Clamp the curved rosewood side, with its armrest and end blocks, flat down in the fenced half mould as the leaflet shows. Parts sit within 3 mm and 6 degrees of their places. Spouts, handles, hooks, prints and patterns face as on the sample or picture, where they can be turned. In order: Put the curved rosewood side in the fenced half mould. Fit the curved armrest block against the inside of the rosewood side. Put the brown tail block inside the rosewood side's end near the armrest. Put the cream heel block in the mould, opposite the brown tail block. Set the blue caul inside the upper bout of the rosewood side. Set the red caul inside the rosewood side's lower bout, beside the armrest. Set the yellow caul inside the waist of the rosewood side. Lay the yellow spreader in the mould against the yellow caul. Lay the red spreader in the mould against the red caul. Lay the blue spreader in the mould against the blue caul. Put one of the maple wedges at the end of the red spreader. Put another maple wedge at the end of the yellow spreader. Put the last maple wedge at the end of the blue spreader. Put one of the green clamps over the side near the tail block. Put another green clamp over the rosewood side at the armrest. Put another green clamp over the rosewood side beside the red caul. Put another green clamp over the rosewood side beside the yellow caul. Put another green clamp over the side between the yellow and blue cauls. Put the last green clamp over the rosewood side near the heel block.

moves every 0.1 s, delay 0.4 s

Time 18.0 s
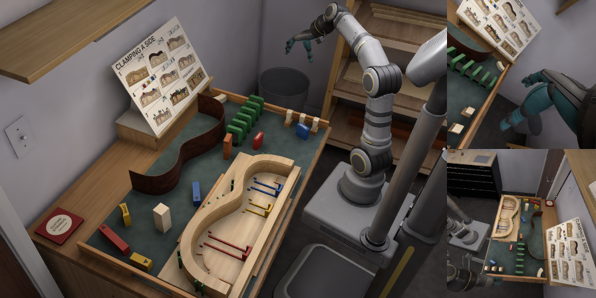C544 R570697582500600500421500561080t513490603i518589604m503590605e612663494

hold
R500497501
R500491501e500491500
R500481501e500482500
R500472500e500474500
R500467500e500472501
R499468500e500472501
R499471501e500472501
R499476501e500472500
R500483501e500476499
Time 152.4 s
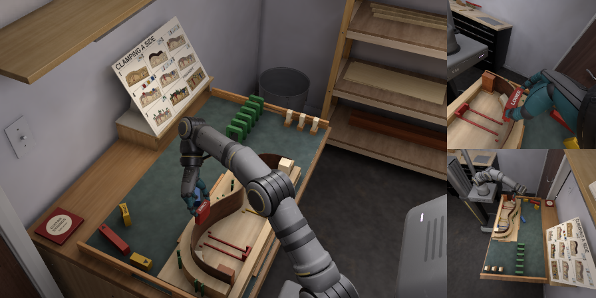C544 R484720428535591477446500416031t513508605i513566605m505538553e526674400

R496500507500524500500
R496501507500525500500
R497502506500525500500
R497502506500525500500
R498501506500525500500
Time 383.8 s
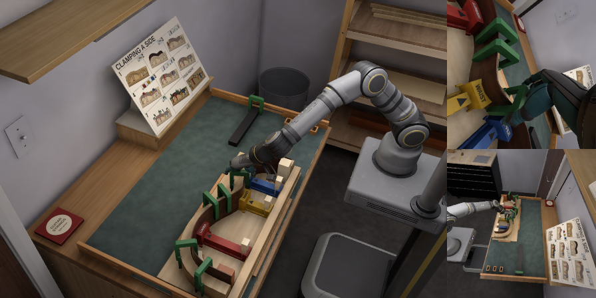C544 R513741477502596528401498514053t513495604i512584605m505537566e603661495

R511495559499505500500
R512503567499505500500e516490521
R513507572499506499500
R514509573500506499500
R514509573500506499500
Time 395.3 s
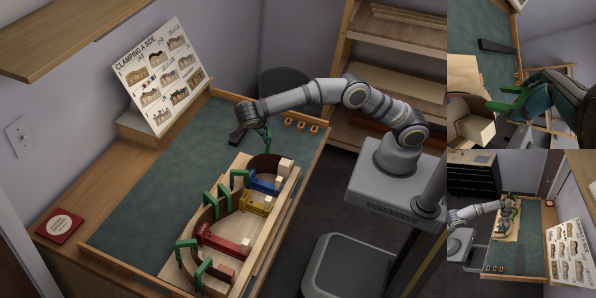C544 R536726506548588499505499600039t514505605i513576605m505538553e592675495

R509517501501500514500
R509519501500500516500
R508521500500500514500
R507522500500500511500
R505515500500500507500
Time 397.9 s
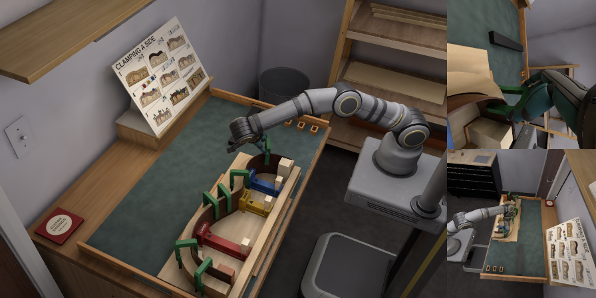C544 R536740507552585499505498600039t510505604i511576605m505538553e588682495

R501513501
R501511501
hold
Rt505536493i504465494
hold
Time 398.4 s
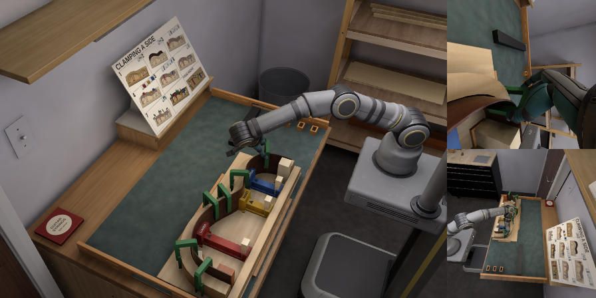C544 R536745507552586499506498600039t511505604i512575605m505538553e587684495

hold
R501503501t503519499i502482500
R501500501500500500500t501500500i500499500
R501499501t500499500i500501500
Rt500499500i500501500
Rt500499500i500502500
Rt500498500i500502500
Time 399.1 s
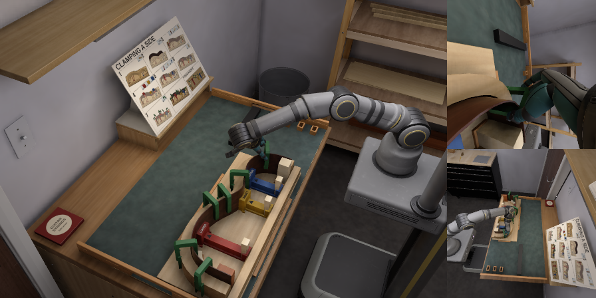C544 R536746507552586498506498600039t509505604i511576605m505538553e587685495

Rt502492500i501506500m500498503
Rt503494500i501504500m500499504
Rt503497500i501501500m500499508
Rm500500508
R501496501
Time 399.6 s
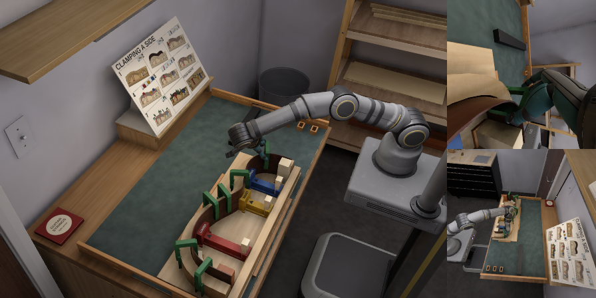C544 R536746507552585499506498600046t509500604i511580605m505537553e587684495

R501491501t500499500i500502500m500501506
R501481501t500493499i500507499m499502505
R502471501m500501501
R505459500i501504499m500500498
R511451500m500499497
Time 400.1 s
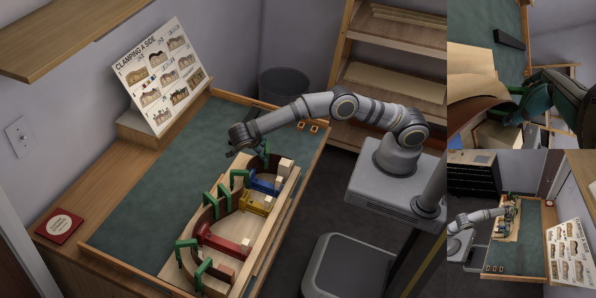C544 R536745507552586499506498600050t512497604i512582605m505536563e587684495

R522451499
R534456498
R546466497e538452509
R553475497e543453509
R551484497
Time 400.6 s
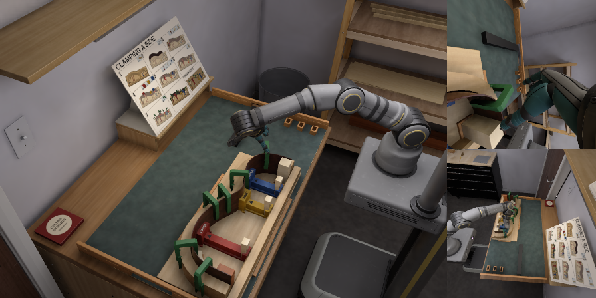C544 R539729506551586499506498600060t512490603i513588604m505537563e592675495

R544490497
R532495498
R521497499
R511499500
hold
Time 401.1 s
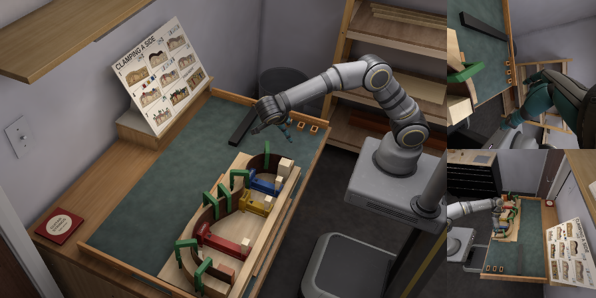C544 R558719505551586499506498600060t512490603i513589604m505536563e608657498

R502500501
hold
hold
hold
hold
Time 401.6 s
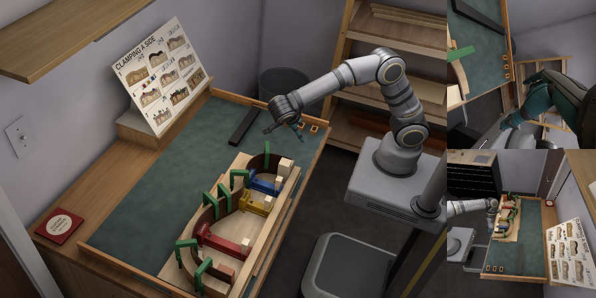C544 R563718504552586499506498600060t512490603i513589604m505536563e612654498

hold
hold
hold
hold
hold
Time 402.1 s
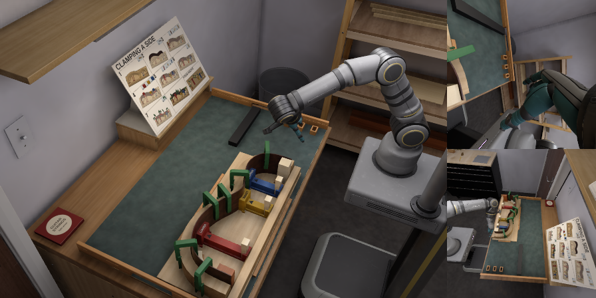C544 R563718504552586499506498600060t512490603i513589604m505536563e612654498

hold
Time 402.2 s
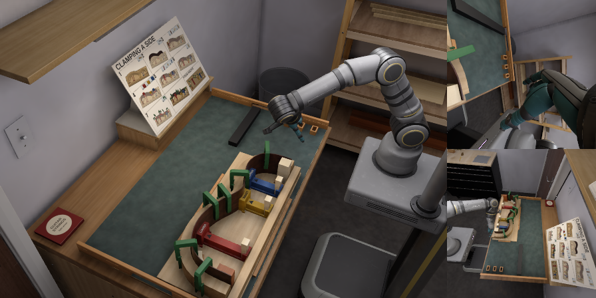C544 R563718504552586499506498600060t512490603i513589604m505536563e612654498

hold
hold
hold
hold
hold
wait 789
done
